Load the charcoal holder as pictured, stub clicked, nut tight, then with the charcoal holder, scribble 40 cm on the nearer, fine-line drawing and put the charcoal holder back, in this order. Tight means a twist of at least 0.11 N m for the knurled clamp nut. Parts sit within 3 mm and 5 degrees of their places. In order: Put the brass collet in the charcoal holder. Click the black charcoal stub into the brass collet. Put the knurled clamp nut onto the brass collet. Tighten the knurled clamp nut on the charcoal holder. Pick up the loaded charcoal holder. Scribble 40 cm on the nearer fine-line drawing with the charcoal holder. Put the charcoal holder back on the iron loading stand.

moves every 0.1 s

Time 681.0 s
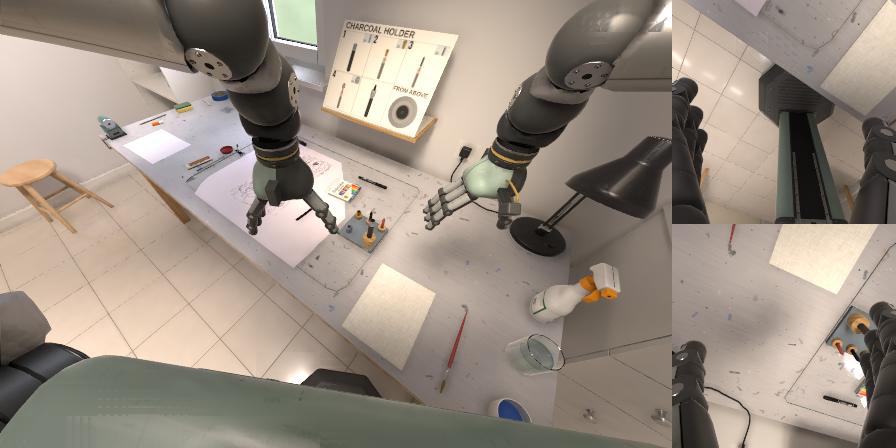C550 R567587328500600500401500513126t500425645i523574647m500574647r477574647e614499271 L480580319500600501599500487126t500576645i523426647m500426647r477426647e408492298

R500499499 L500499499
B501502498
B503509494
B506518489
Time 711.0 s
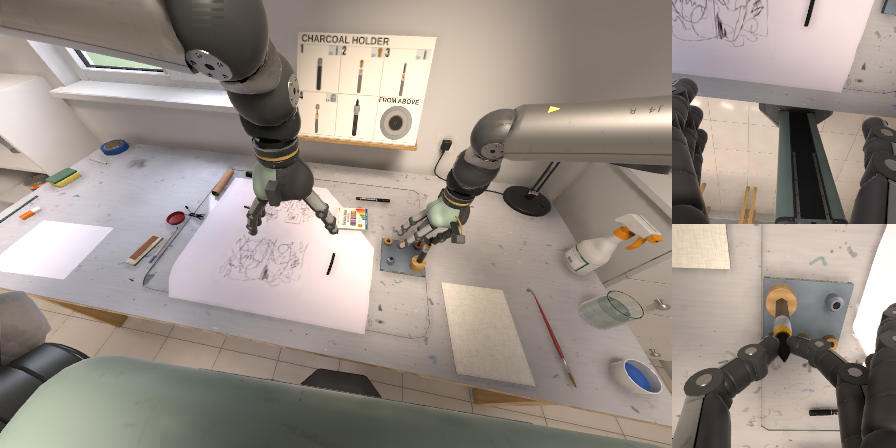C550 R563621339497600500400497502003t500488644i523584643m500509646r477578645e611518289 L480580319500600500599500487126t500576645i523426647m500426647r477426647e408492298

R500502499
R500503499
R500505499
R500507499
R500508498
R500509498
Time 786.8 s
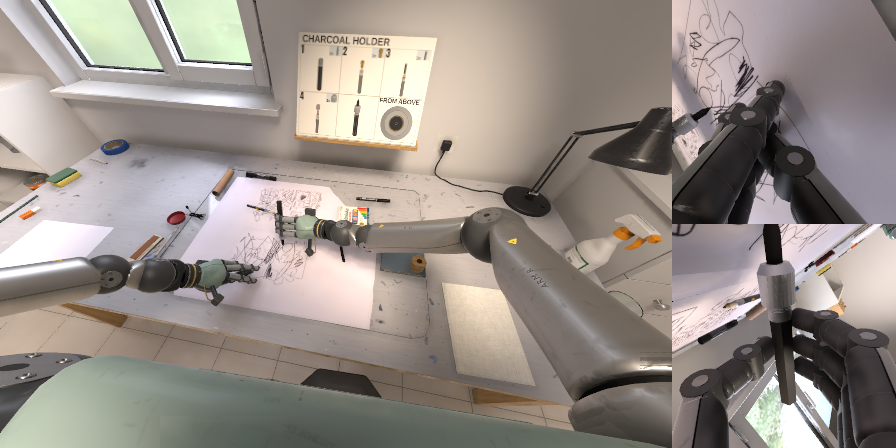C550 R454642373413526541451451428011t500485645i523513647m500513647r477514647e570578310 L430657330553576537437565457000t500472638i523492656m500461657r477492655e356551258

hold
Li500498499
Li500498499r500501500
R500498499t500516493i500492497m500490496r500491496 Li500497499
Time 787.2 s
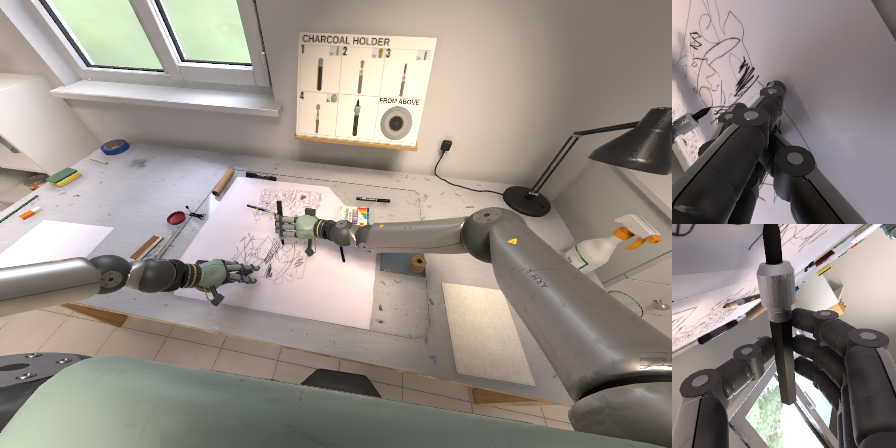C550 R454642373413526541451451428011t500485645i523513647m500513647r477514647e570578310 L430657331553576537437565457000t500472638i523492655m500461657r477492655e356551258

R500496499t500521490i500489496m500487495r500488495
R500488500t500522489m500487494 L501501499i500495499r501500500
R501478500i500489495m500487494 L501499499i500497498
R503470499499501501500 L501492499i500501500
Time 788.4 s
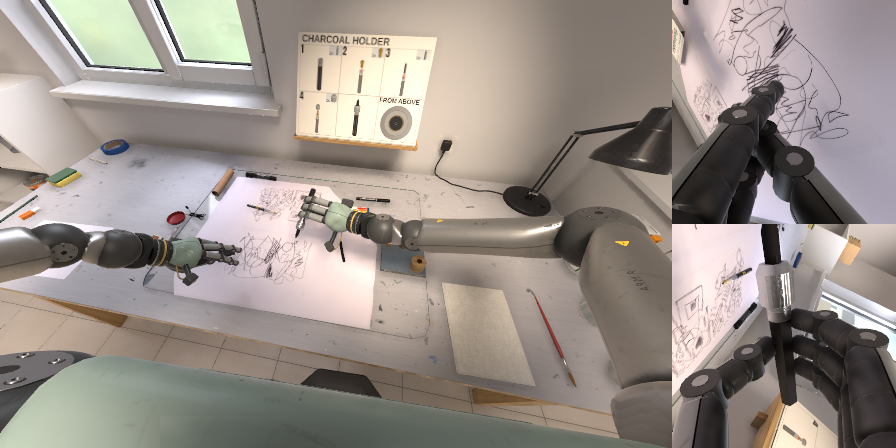C550 R481620364415520548464410474010t500485644i523512646m500513646r477513646e603570300 L420636335553577537437564456000t500472638i523491656m500462657r477491656e356536250

R551500483473509520500e541509467 L476489511m500520498
R551500483474509521500e539509464 L477495510t500493494m500521498
R551501483474509521500e536508462 L477498510t500494494m500519499
R551500483473508521500e532506461 L479499510m500521499
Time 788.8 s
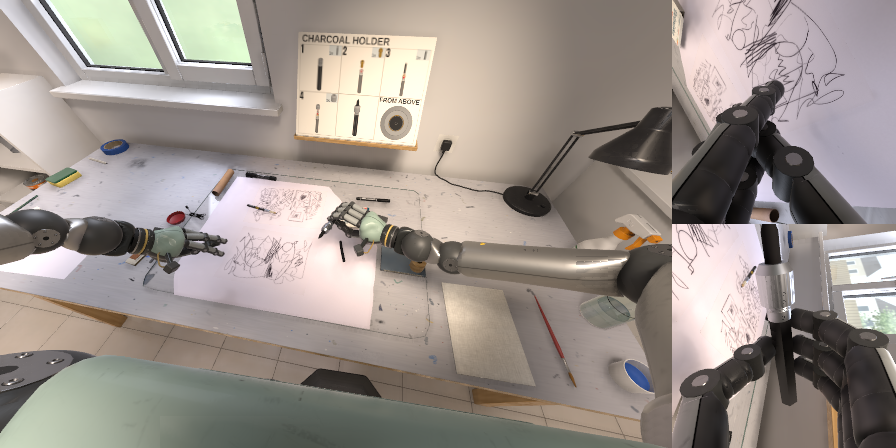C550 R502620357416515553493402516010t500485644i523512646m500513646r477513646e621574284 L409633340553577537437564456000t500471638i523491656m500463656r477491656e356535250

R551499483473507522500e530502460 L480500509t500494493m500519499
R550500482474507522500e527500460 L485500506m500520499
R550500483475507523500e524498461 L492499503t500494492m500517500
R551500483474507523500e521496461 L497499501m500518499
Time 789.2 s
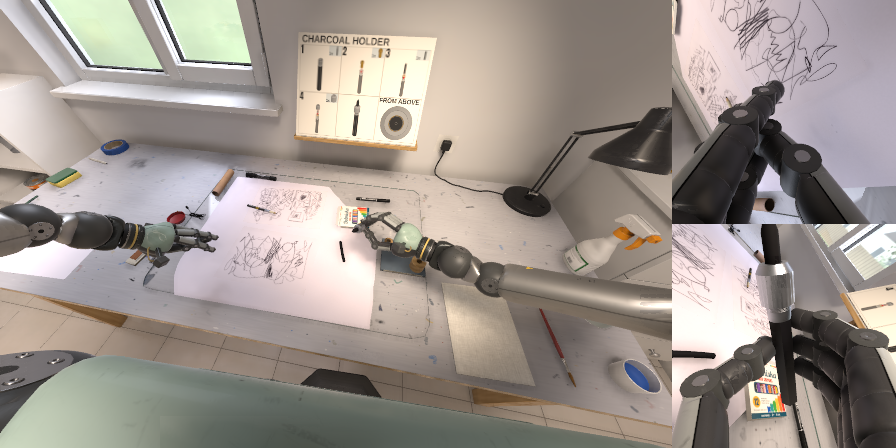C550 R524620350418510557527419552010t500485644i523512646m500513646r477513646e633574266 L403633343553577537437564456000t500473637i523491656m500464657r477491656e356536251

R551501483474506523500e518495462 Lt500494493m500516499
R551502483475505524500e515495464 L500499499
R550505483476505524500e511497467
R549509484476505523500e508497472 Lt500493494m500513498
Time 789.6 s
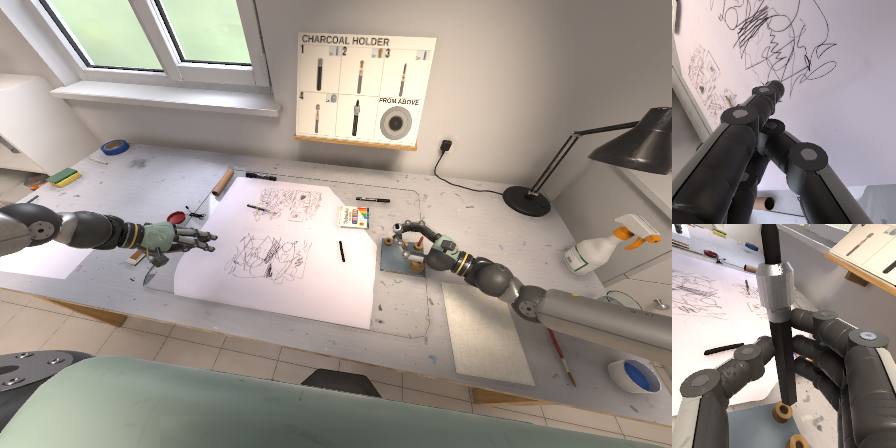C550 R546622343421504561554458573010t500485644i523512646m500513646r477513646e640571250 L402633343553577537437564456000t500474637i523491656m500466657r477491656e356536251

R546512485477504522500 Lm500514498
R537513488482503519500 Lt500494494m500512498
R526513491488502514500
R514509495493501508500 Lm500512499
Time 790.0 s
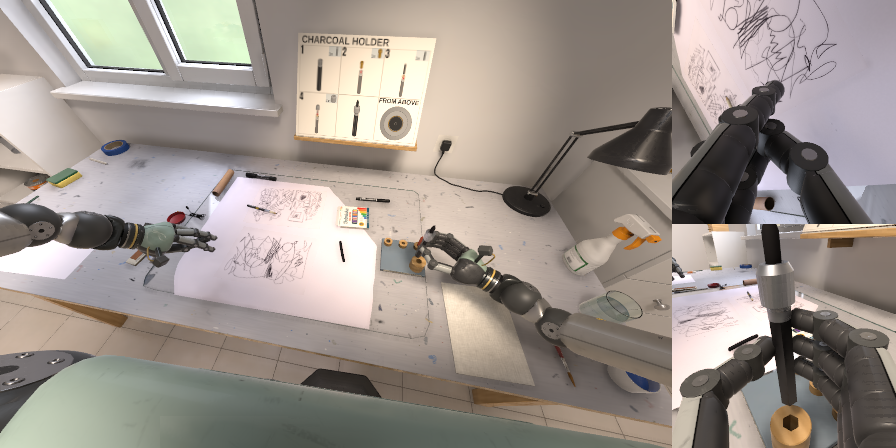C550 R562627338423500564564496577010t500485644i523512646m500513646r477513646e642572242 L402633343553577537437564456000t500474636i523491656m500466656r477491656e356537251

R506505497 Lt500495494
Lm500512500
R500500499
Lt500494494
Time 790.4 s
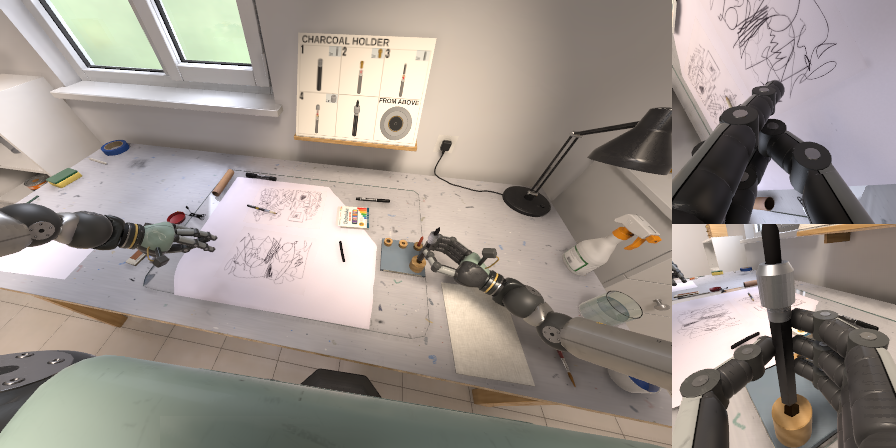C550 R564629338423500564564499577010t500485644i523512646m500513646r477513646e642572242 L402633343553577537437564456000t500475636i523491656m500467656r477491656e356537251

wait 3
Lt500493493m500511499
Lt500495495
R500500499 Lt500494495
Lt500493494m500511499
Lt500492494
hold
Lt500494495
R500501500499501500500
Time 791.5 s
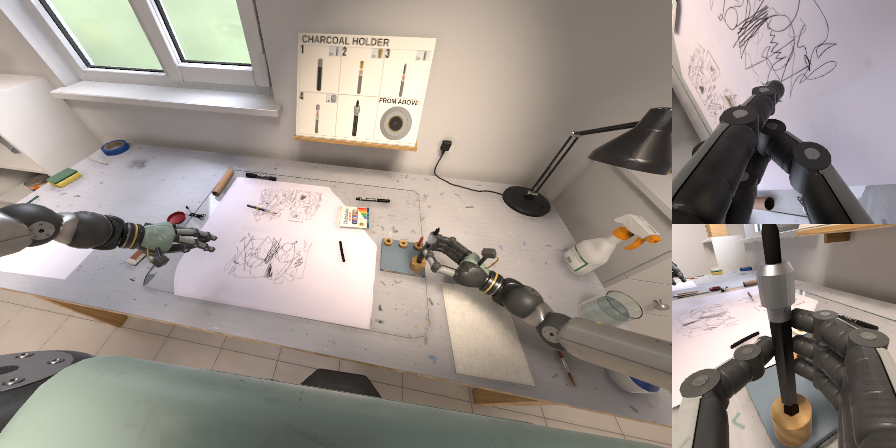C550 R564629338423500564564499577010t500485644i523512646m500513646r477513646e641573242 L402633343553577537437564456000t500475636i523491656m500467656r477491656e356537251

R500503501497501499500 Lt500493493
R500503501497501499500 Lt500495495m500511500
R501503500498501499500
R501504499
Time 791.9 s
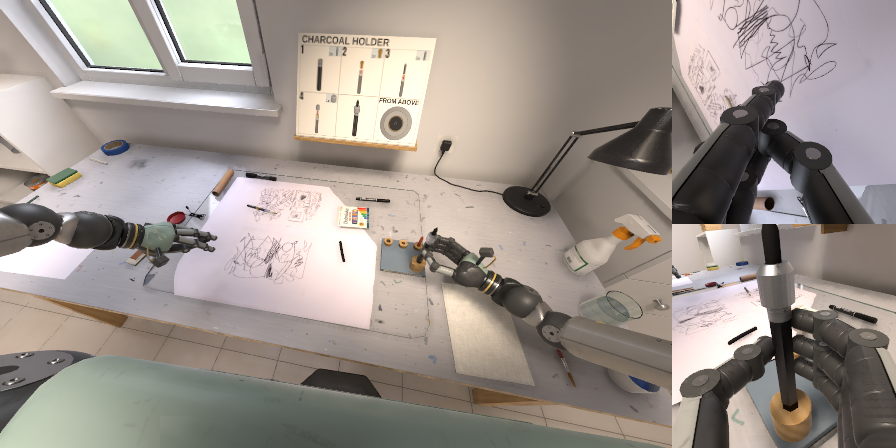C550 R564631339424503565565501576010t500485644i523512646m500513646r477513646e642572242 L402633343553577537437564456000t500475636i523491656m500467656r477491656e356537251

R500504499499500499500 Lt500493494
R500504499 Lt500491492m500513498
R500504499500500500500 Lt500493494m500512499
R500505499 Lm500511499
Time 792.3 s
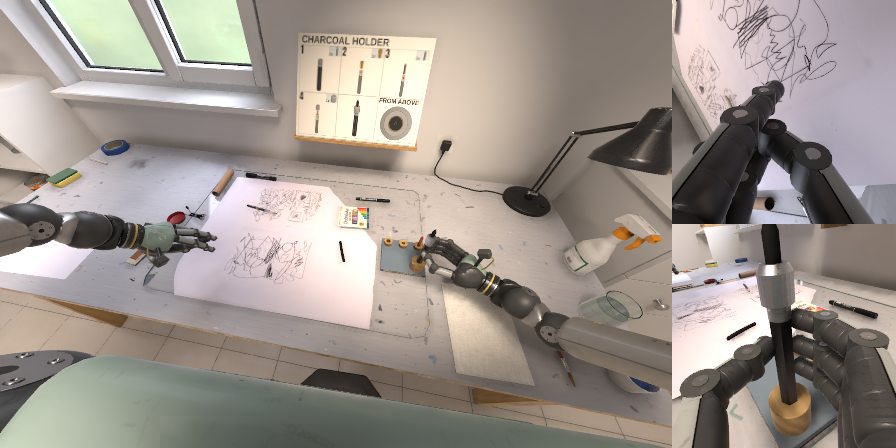C550 R564633339424504565565502576010t500485644i523512646m500513646r477513646e641573243 L402633343553577537437564456000t500475636i523491656m500467656r477491656e356537251

R500504499 Lm500511499
R500504499 Lt500493494
R500505499 Lt500495496
R500505499 Lt500494496
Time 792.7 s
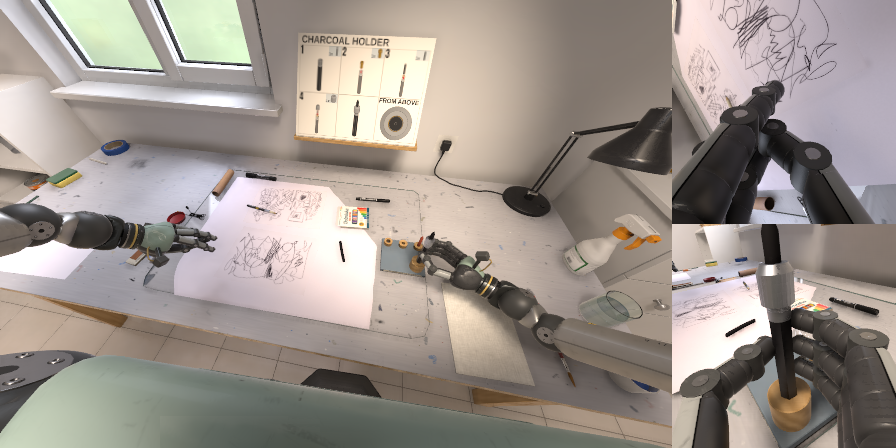C550 R564636339424504565565502576010t500485644i523512646m500513646r477513646e641575244 L402633343553577537437564456000t500475636i523491656m500467656r477491656e356537251

R500504499 Lt500493494
R500504499 Lt500494495
R500504499 Lt500495495
R500505499
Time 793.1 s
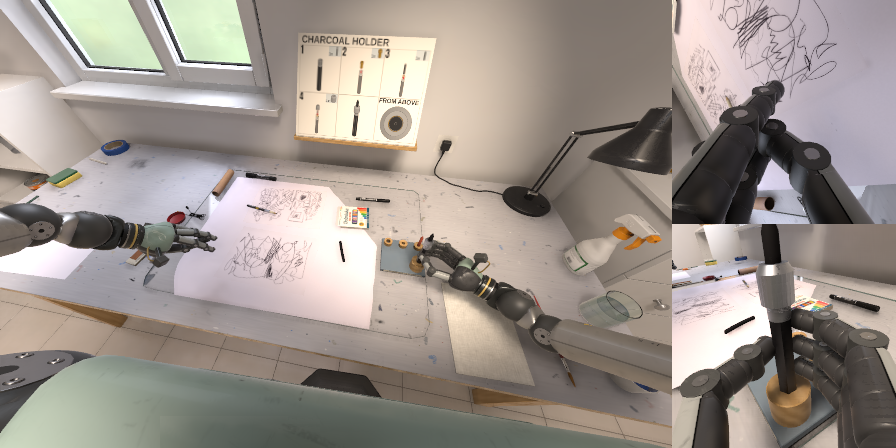C550 R564638339424504565565502576010t500485644i523512646m500513646r477513646e640576244 L402633343553577537437564456000t500475636i523491656m500467656r477491656e356537251

R500505499 Lt500495495m500511500
R500504499
R500504499
R500504499
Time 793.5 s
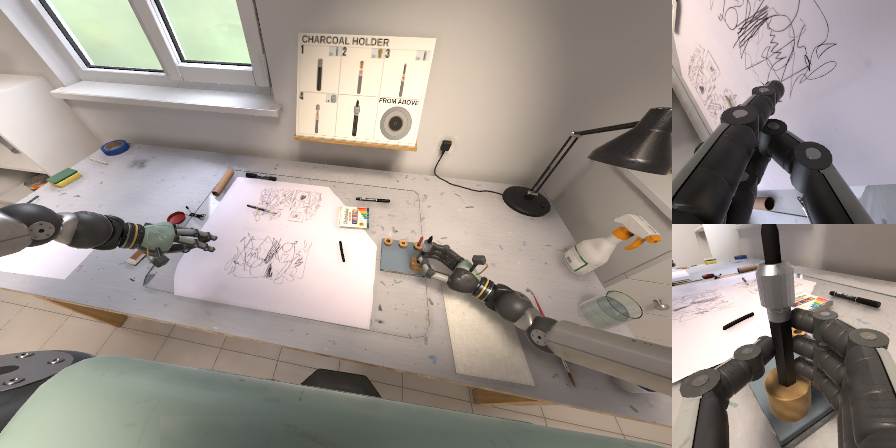C550 R564640339424504565565502576010t500485644i523512646m500513646r477513646e639577245 L402633343553577537437564456000t500475636i523491656m500467656r477491656e356537251

R500504499
Lm500513498
R500501499 Lm500512499
Lm500511499
R500499499
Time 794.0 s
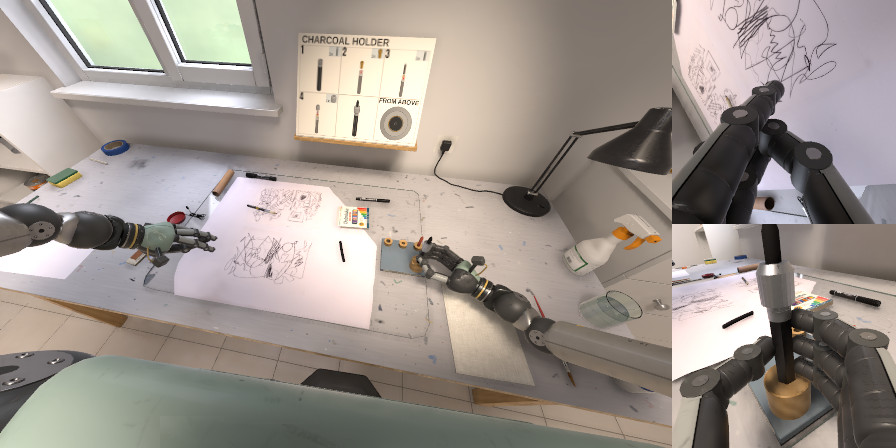C550 R564641339424504565565501576010t500485644i523512646m500513646r477513646e639578246 L402633343553577537437564456000t500475636i523491656m500467656r477491656e356537251

hold
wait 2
Lt500494496m500511499
hold
Rt500520491i500490497m500489496r500489496
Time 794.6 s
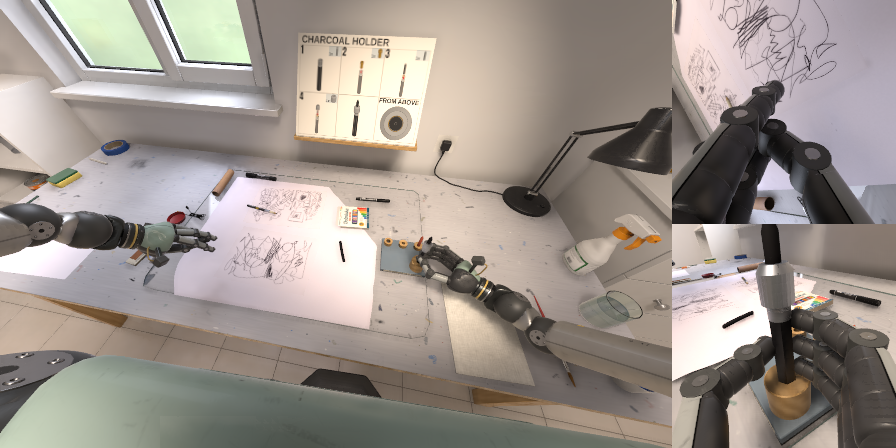C550 R564641339424504565565502576010t500485644i523513646m500513646r477513646e639578245 L402633343553577537437564456000t500475637i523491656m500467656r477491656e356537251

Rt500509496i500496498m500495498r500495498 Lt500494495
Rt500499500i500501500m500501500r500501500 Lt500495495
Lm500511500
Rt500499500 Lt500495494
Ri500501500m500501500r500501500
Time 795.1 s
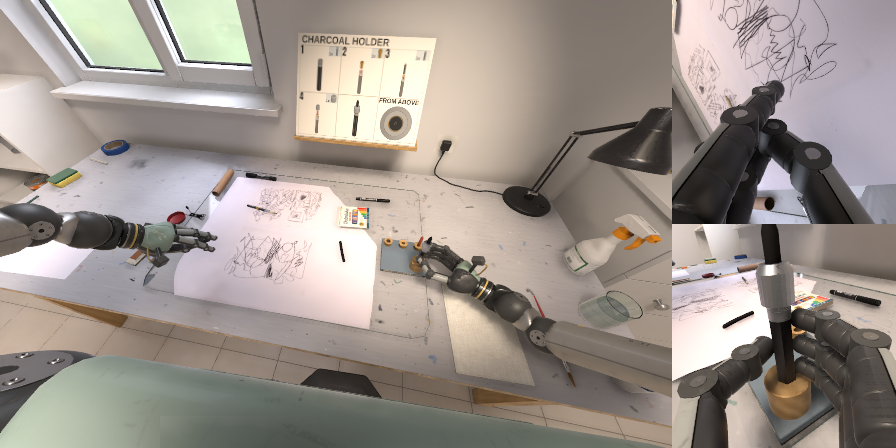C550 R564641339424504565565502576014t500483645i523514647m500514647r477515647e639578245 L402633343553577537437564456000t500475636i523491656m500467656r477491656e356537251

Rt500498500i500502500m500502500r500502500 Lm500514499
Rt500494500i500507500m500506500r500506500 Lt500494495m500511499
Rt500493500 Lm500513499
Rt500496500 Lt500493494m500511499
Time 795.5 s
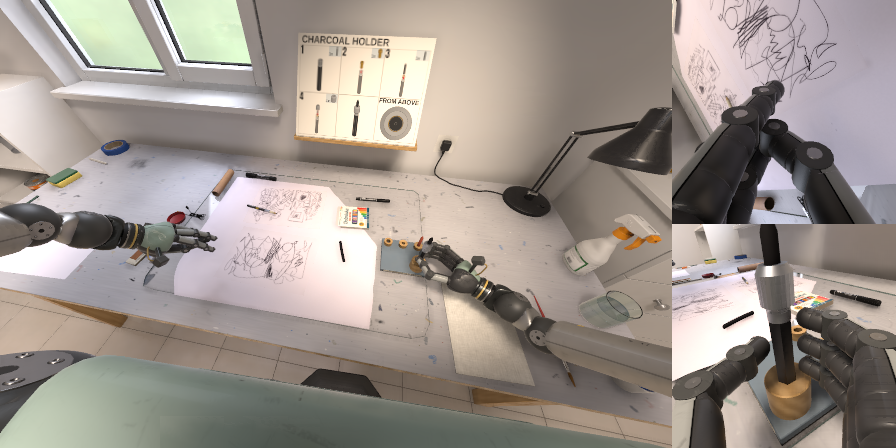C550 R564641339424504565565502576023t500478645i523520647m500519647r477520647e639578245 L402633343553577537437564456000t500476636i523491656m500468656r477491656e356537251

Ri500502500 Lm500510499
Rm500501500 Lt500492494
Rt500499500i500501500m500501500r500501500 Lt500493495
R501500498t500496500i500504500m500505500r500504500
R503500497t500492500i500508500m500508500r500508500 Lt500493494m500511499
R508499493t500490500i500510500m500510500r500510500 Lt500495496
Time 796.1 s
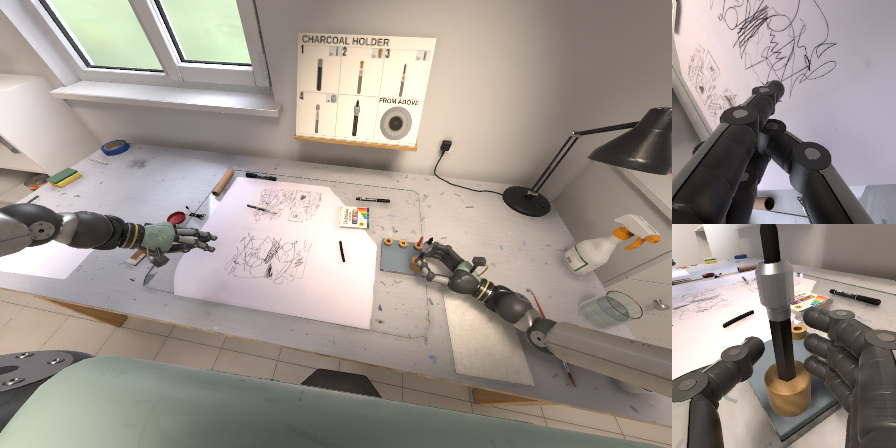C550 R565641338424504565565502576035t500473645i523526647m500526647r477526647e639578245 L402633343553577537437564456000t500475636i523491656m500467656r477491656e356537251

R514499488t500491500i500509500m500509500r500509500 Lt500494495
R519498483 Lt500495496
R521496481
R520490482t500498500
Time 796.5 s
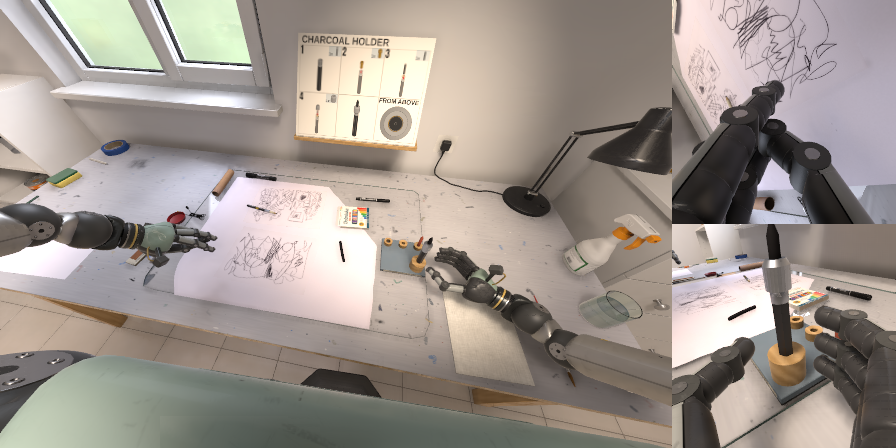C550 R573640331424504565565502576049t500466645i523533647m500533647r477533647e641575239 L402633343553577537437564456000t500475636i523491656m500467656r477491656e356537251

R518482484 Lt500495495
R512477489
R506475494 Lm500511500
R502480498
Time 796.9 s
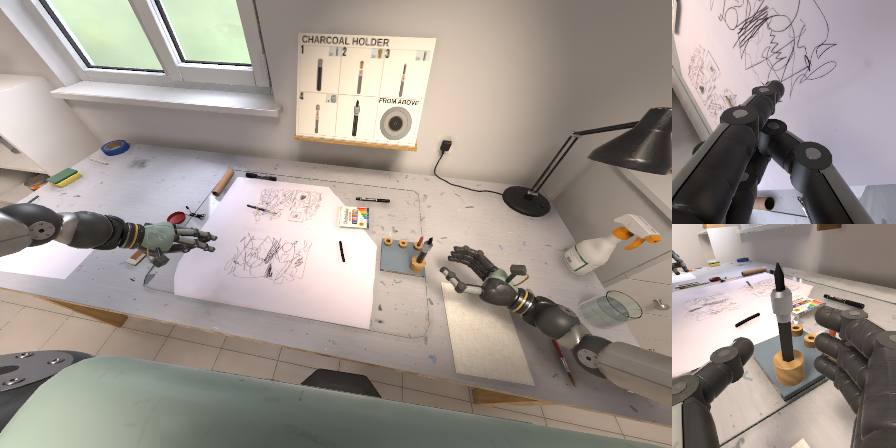C550 R577630327424504565565502576049t500466645i523533647m500533647r477533647e644567232 L402633344553577537437564456000t500475636i523491656m500467656r477491656e356537251

R500488499
R500495499 Lm500514498
Lm500512499
Lm500513498
